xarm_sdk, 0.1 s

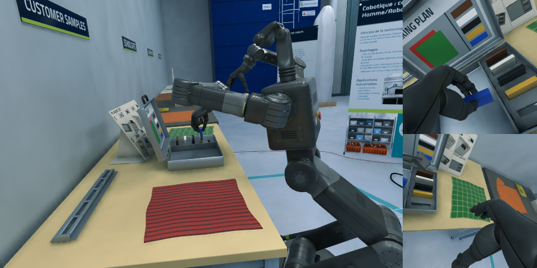R 361 -273 1093, 0 0 -100, 100 0 0, 96, tips 15 -12 123, 21 106 124, 4 106 125, -13 107 122, -28 104 102. L 467 -12 931, 6 -9 -99, -85 -53 0, 7, tips 15 -34 124, 24 -56 125, 7 -57 125, -10 -42 56, -22 -41 51. Base. Camera -142 1075 1245, 47 -84 -26, -88 -47 -7
right.set_servo_cartesian([361.0, -272.8, 1092.8, -179.9, -0.1, 89.9])
right.set_gripper_position(850)
right.move_thumb(15.0, -12.0, 123.1)
right.move_index(21.1, 105.6, 124.2)
right.move_middle(4.0, 106.3, 125.3)
right.move_ring(-12.5, 106.7, 121.6)
right.move_little(-28.2, 104.4, 102.2)
left.set_servo_cartesian([466.5, -11.8, 930.8, 180.0, -6.1, -58.1])
left.set_gripper_position(63)
left.move_thumb(15.1, -34.5, 124.0)
left.move_index(24.3, -56.2, 125.3)
left.move_middle(6.6, -57.1, 125.2)
left.move_ring(-9.9, -42.5, 56.2)
left.move_little(-21.8, -41.4, 51.4)
base.move(0.0, 0.0, 0.0)

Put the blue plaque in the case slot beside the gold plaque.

right.set_servo_cartesian([361.0, -272.6, 1093.0, -180.0, -0.1, 89.9])
right.move_thumb(14.9, -12.0, 123.1)
left.set_servo_cartesian([477.3, -72.1, 931.7, 179.7, -6.0, -58.5])
left.set_gripper_position(0)
left.move_thumb(16.1, -48.6, 119.9)
left.move_index(22.1, -49.0, 122.8)
left.move_middle(6.0, -50.0, 122.1)
left.move_ring(-10.0, -42.7, 55.9)
left.move_little(-21.4, -41.4, 51.4)
